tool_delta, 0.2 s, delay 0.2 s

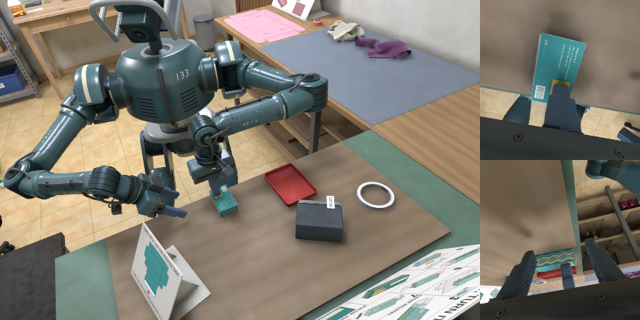R -230 641 561, 61 75 27, -41 0 91, 66. L -127 643 601, 0 100 0, -91 0 -41, 0. Base. Camera 693, -6 66 75, 100 9 0

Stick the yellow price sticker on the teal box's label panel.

R500500500 L495500500 B500500500
